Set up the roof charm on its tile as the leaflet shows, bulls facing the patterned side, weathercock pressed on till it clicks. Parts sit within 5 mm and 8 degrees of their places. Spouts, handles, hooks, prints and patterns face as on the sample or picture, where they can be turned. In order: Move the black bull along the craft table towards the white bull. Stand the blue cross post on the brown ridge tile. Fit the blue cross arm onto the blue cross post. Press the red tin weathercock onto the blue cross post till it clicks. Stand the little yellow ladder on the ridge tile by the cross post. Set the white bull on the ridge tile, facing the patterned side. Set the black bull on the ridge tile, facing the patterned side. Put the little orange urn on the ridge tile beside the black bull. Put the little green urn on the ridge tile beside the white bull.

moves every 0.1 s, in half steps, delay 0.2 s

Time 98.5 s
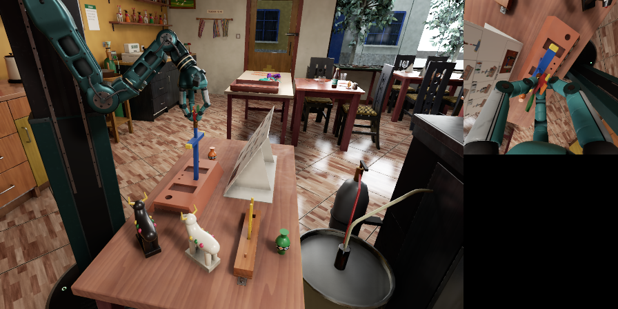C525 R469565458504599489403506523002t500487652i507504652m495503651e400548448

R503502501
hold
hold
hold
hold
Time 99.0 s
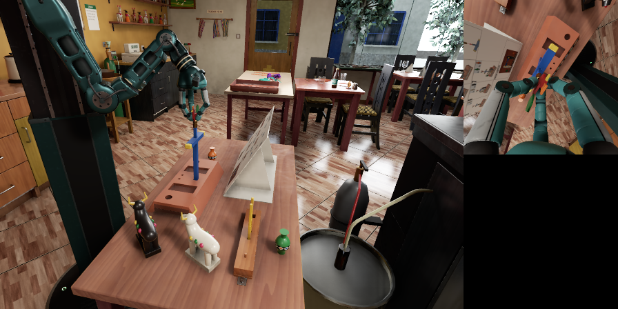C525 R468565458504599490403506523002t500487652i507504652m495503651e400547448

Rt500507497i492495495m508495495
R502502499t500501500i499500500m501500500
Rt500499500i501500500m499500500
Rt500498500i502501500m498501500
Rt500498500i503502500m498501500
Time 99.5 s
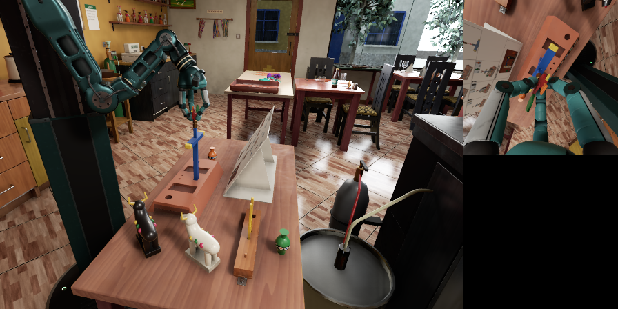C525 R468565458504599490403506523004t500486652i508505652m494503651e400547448

Rt500497500m497502500
Rt500491500i508505500m489507500
Rt500483500i513507501m484509501
R500500500t500477500i516509501m482510502
Rt500481500i516509501m484509501
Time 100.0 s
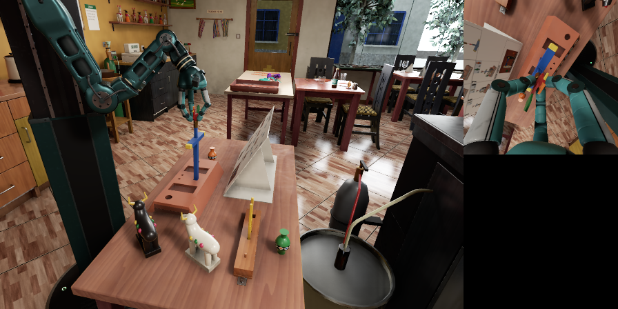C525 R468565458504599490403506523018t500479652i514508652m487507651e399548448

Rt500494500
Rt500502500
hold
hold
R500496500
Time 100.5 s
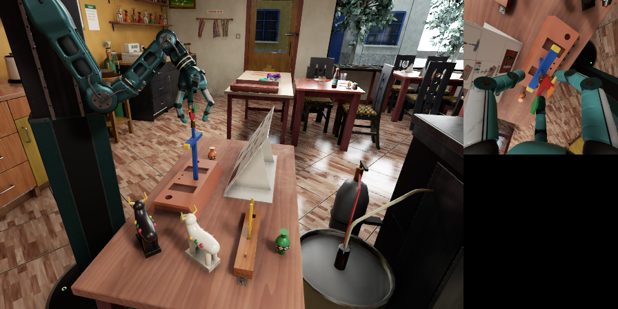C525 R468565458504599490403506523057t500463652i532518653m469518652e399548448

R500486500
R500472500
R500458500499500494500
R498448501497500484500
R496444500494500468500
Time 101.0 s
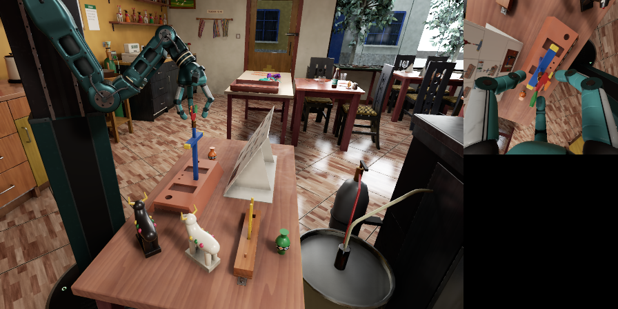C525 R468559458506599490403508523057t500463652i532518653m469518652e402547449

R508448483491506462500
R532460454486520469500
R557484432489530481500
R570512423498532490500
R570536422507530497500
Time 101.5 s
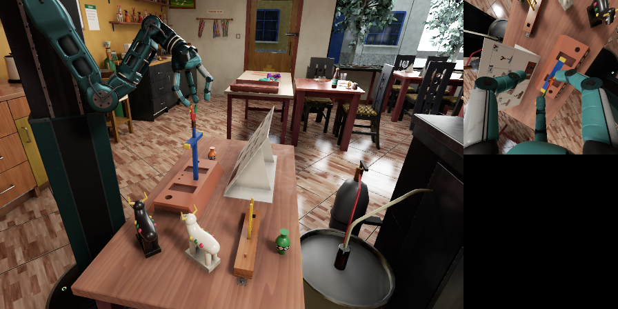C525 R473548452528594480411533530057t500463652i532518653m469518652e399548449

R563550422516528501500
R554556422521528502500
R547560421524530500500
R545562420525534497500
R544564418526536495500
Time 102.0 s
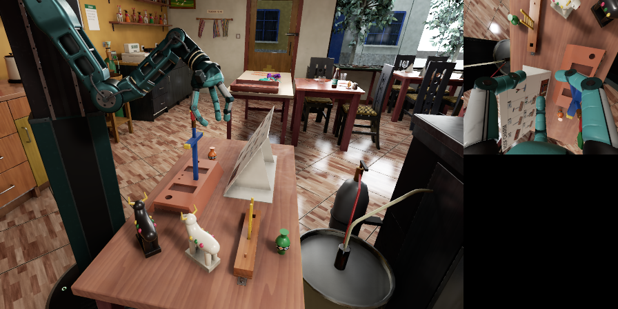C525 R490559431524596483423529556057t500463652i532518653m469518652e407545443

R542564419527540492500
R540566420528542489500
R538568421525542486500
R537568423517540485500
R537566428509534487500
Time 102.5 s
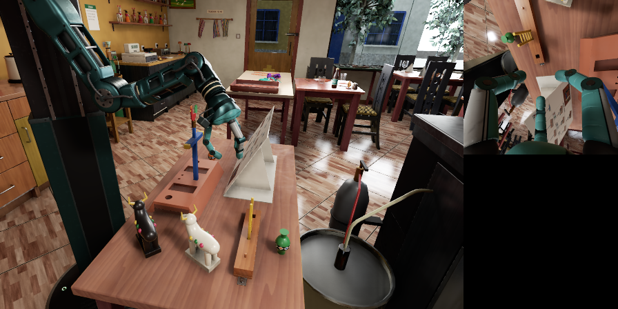C525 R502578408528596500453514587057t500463652i532518653m469518652e415542432

R534564431498524490500
R527554444493512494500
R518536463492504497500
R510520478
R502508490496500500500
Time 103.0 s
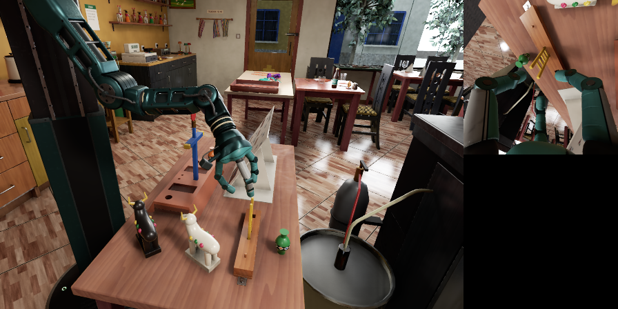C525 R510592392534594495470515594057t500463652i532518653m469518652e421538427

R499502498
hold
hold
R501514502
R501528502502502499500
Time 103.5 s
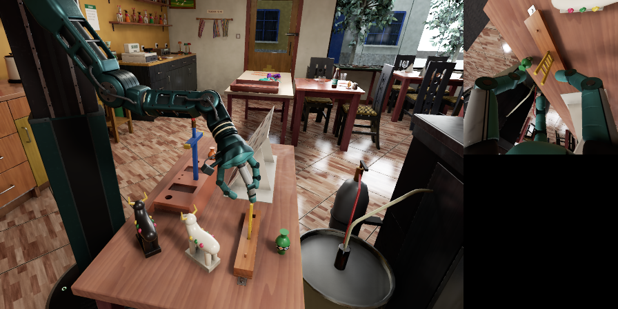C525 R511594390534594493470518594057t500463652i532518653m469518652e422536426

R500540500
R500546500
R500542500
R498528501
R498514501
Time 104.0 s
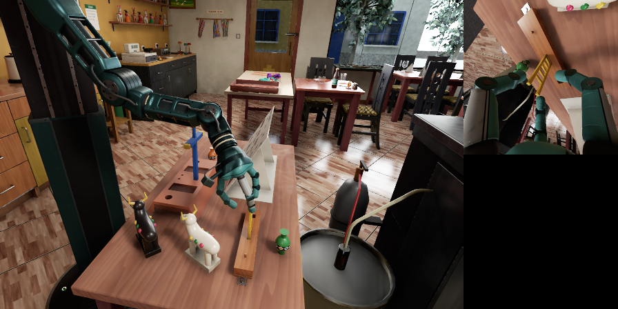C525 R511603390534594493471517594057t500463652i532518653m469518652e424535426

hold
hold
hold
Rt500505500i494497499m505497500
Rt500510500i490494499m509495500
Rt500511500i489494500m510494500
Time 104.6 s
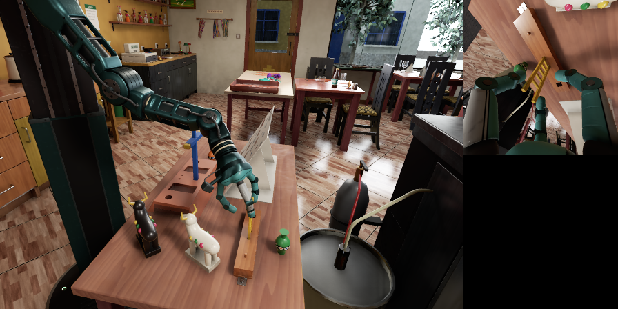C525 R511606390534594493471517594055t500464652i531518653m470518652e425534426

Rt500511500i491495500m509495500
Rt500502499i497498498m504498498
R500500500t500505497i494497496m509495495
Rt500509496i491495495m514492493
Rt500510496i493496496m512493494
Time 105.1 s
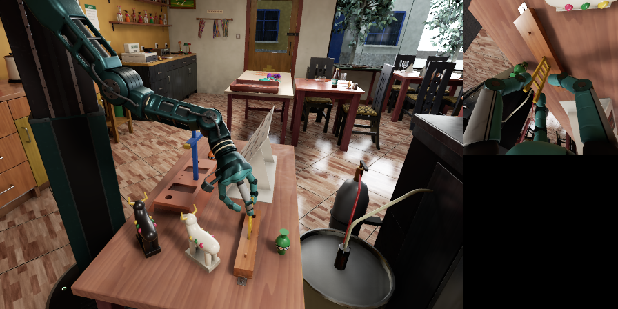C525 R511606390534594493471517594035t500472652i519511650m476514652e425534426

Rt500512496i494497498m513492495
hold
hold
R500490500
R500480500
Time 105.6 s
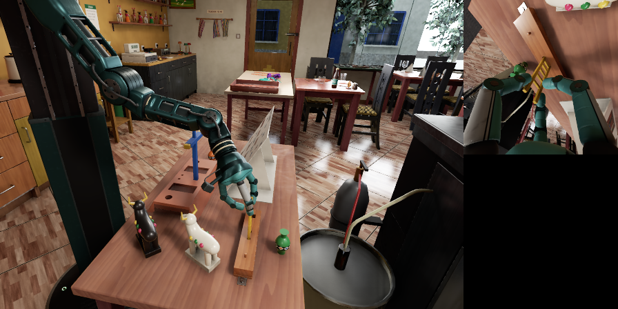C525 R511606390534594493471517594028t500473652i511506647m477513652e425534426

R500472500
R498468501498498501500
R496458506488498497500
R491444515479498492500
R484428527470502483500
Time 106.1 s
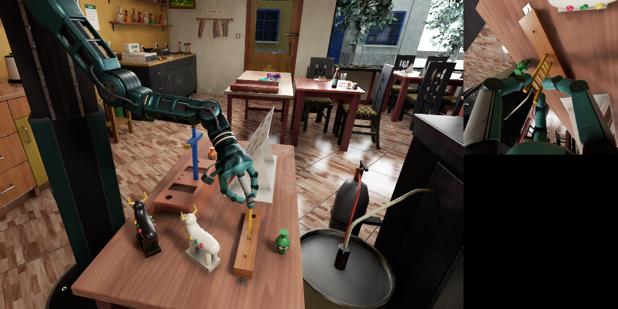C525 R511598391535593490471521593027t500473652i510506647m477513652e422537427

R475412536470506474500
R468406541484510470500
R467406542500516471500
R466408546513516476500
R468412550520514482500
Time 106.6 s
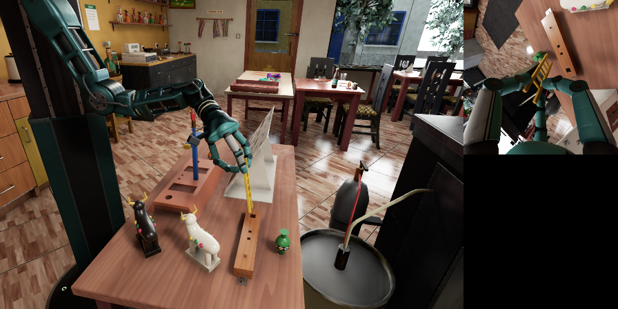C525 R504575400552581472484541590027t500473652i510506647m477513652e407546436

R469424552523510492500
R469438552521506502500
R474458543513502505500
R482476528509498505500
R492492512504498505500
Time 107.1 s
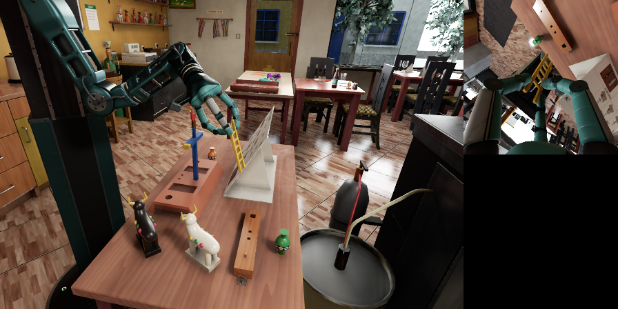C525 R496556412555581481494527596027t500473652i510506647m477513652e405546439

R499498503
hold
hold
B500500501
B499500508
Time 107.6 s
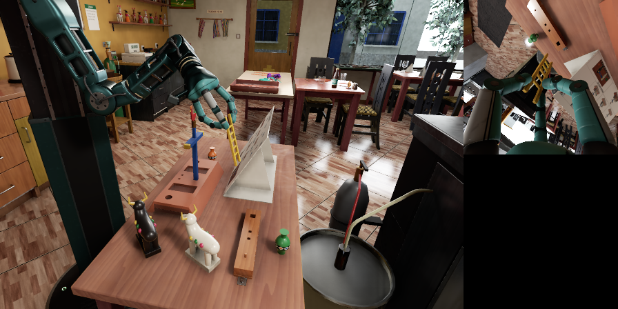C525 R495555414554582483493525597027t500473652i510506647m477513652e406546439

B497500520
R499500503 B495500536
B494500549
B492500560
R501500504 B491499568
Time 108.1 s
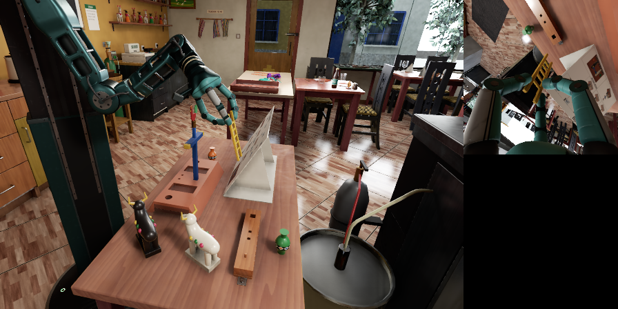C525 R497555428555582488484525595027t500473652i510506647m477513652e406546445

B490499573
R499498502 B490499574
B490499571
B491499567
R500500498 B493499559
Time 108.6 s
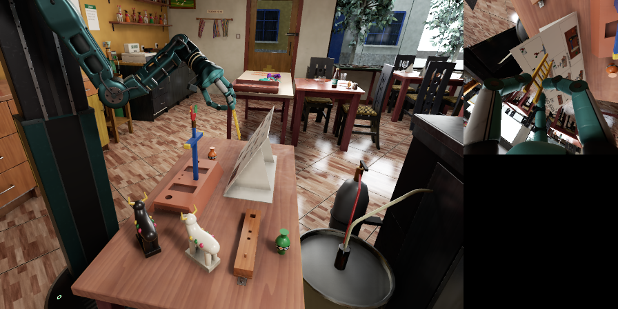C525 R496555469557582503459525588027t500473652i510506647m477513652e404546460

B494500549
R502500496 B495500536
B497500522
R500500496
hold
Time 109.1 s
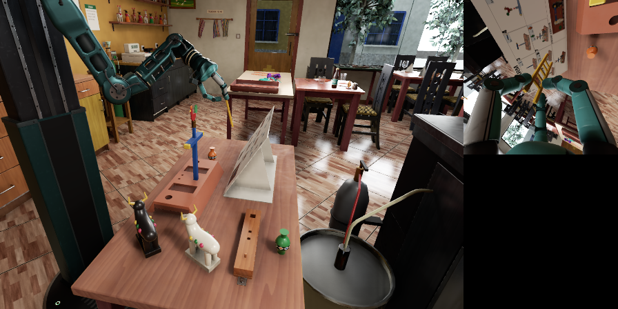C525 R490555493555582512446525580027t500473652i510506647m477513652e401546469

hold
R500500498
hold
hold
R488498503500500504500
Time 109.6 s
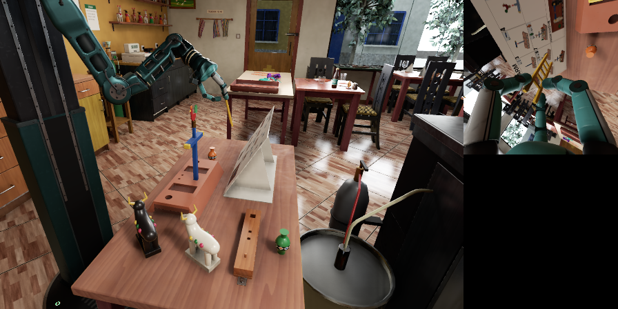C525 R491555492555582512446525580027t500473652i510506647m477513652e401546469

R473496506499500508500
R451504510499500514500
R431516510496500520500
R417532505496500524500
R414548494496504524500
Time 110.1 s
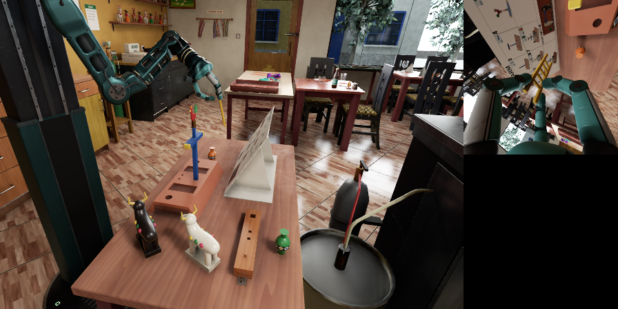C525 R481557494547587511443521580027t500473652i510506647m477513652e399547470

R417560480494508522500
R424564469494512520500
R434564456497518514500
R441564444497522510500
R450562433497524506500
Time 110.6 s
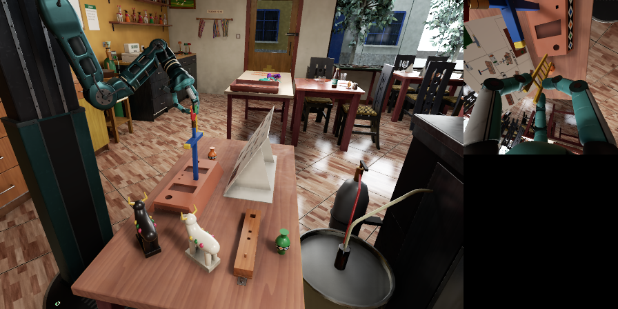C525 R459572487532595503448514584027t500473652i510506647m477513652e387550463

R457558426498526500500
R463552420496528496500
R469546419497528494500
R488542437499522494500
R506536458498514496500
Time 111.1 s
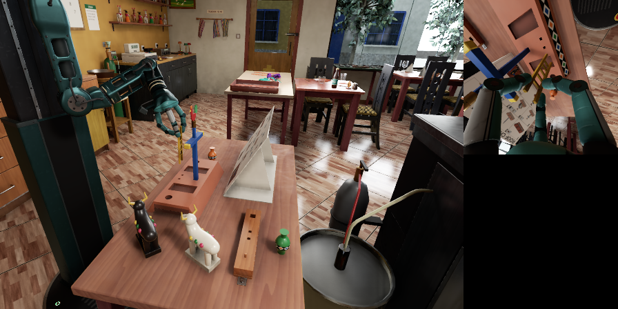C525 R449586469532595495467516593027t500473652i510506647m477513652e375552453

R512530479498506498500
R511522493
R506512499
hold
hold
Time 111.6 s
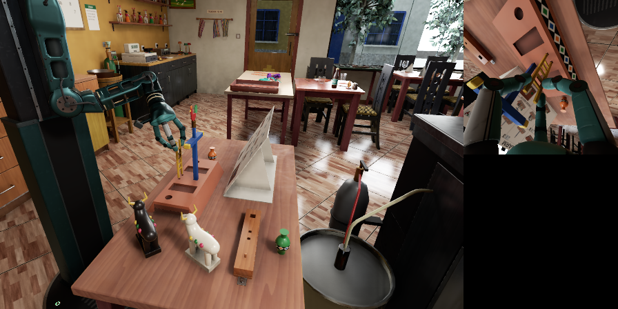C525 R450594461534594491476517596027t500473652i510506647m477513652e370552450

hold
R500500502
R500502502
R500506502
R500506502
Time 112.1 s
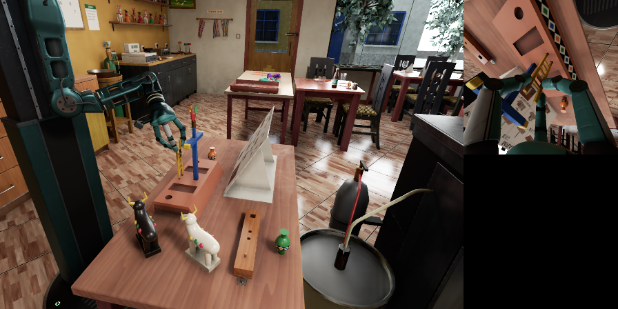C525 R450594461534594491476518595027t500473652i510506647m477513652e370552450

R500506502
R500506500
R500508500
R500508500
R500508500
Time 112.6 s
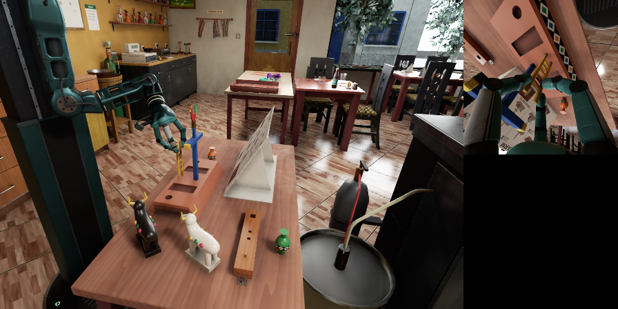C525 R450596462534594491476518595027t500473652i510506647m477513652e370552450

R500508500
R500508500
R500510500
R500510498
R502510498
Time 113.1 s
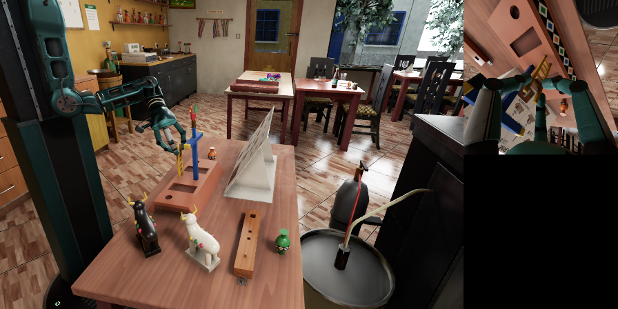C525 R450598462534594491476518595027t500473652i510506647m477513652e370552449

R502510500502502500500
R500510500
R500510500
R500508500500500502500
R502506500
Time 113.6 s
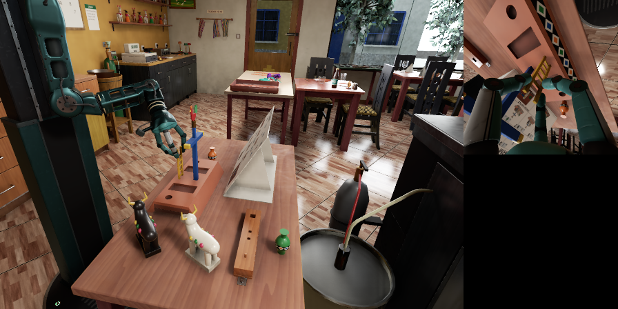C525 R450601462534594492477517596027t500473652i510506647m477513652e370552450

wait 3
Rt500505498m507496498
Rt500499500m501500500
Ri501501500m499500500
Rt500499500i502501500m499501500
Rt500499500i503502501m498501500
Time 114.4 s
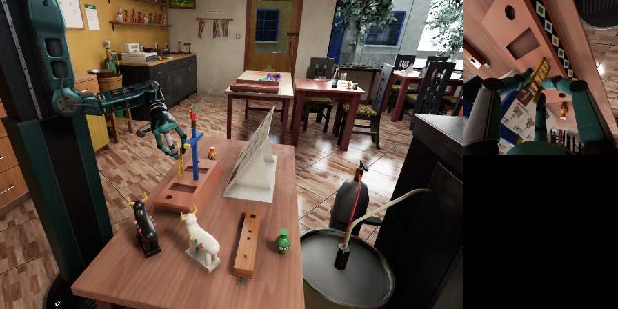C525 R450602462533594492477517596029t500471652i510506647m476514653e370552450

Rt500498500m498501500
R500500500t500491500i514508503m493504500
Rt500486500i521512504m489507500
Rt500483500i524514504m485508500
Rt500487500i520511502m488507500
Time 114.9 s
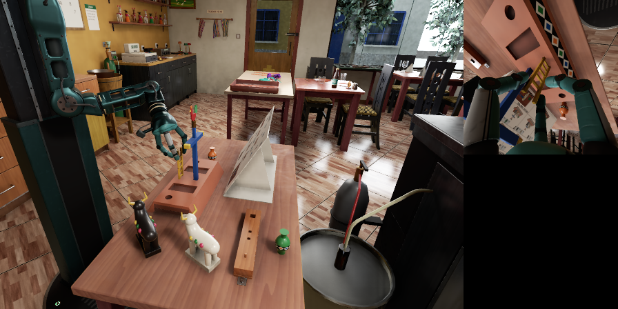C525 R450602462533594492477517596051t500462652i523513650m469518653e370552450

Rt500493500
Ri507504500m496502500
hold
hold
hold
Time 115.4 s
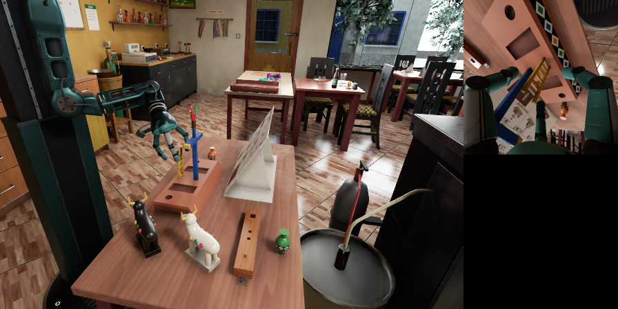C525 R450602462533594492477517596084t500450652i543525652m457525653e370552450

hold
R498494500
R494484501
R488466501500500498500
R480442496
R478422482501502494500
R477414464501504488500
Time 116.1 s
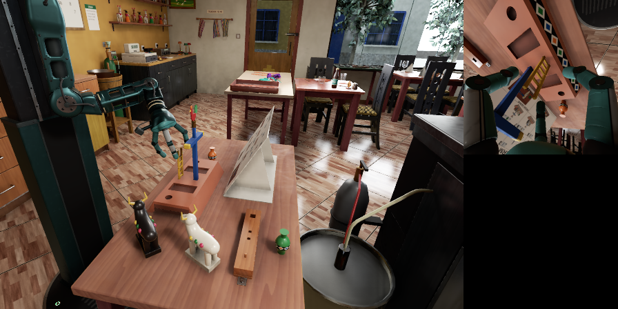C525 R448597462534594492477517596084t500450652i544525652m457525653e368552449

R479412446497506484500
R484414436490508481500
R493422427482508482500
R503430420473510486500
R516442415467514491500
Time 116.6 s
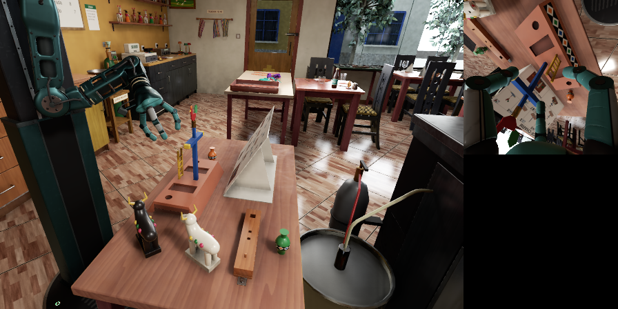C525 R443574449545588486484523596084t500450652i544525652m457525653e360550445

R530454412460520498500
R544468412463526507500
R560482413473532514500
R572490416485536515500
R578492419495536510500
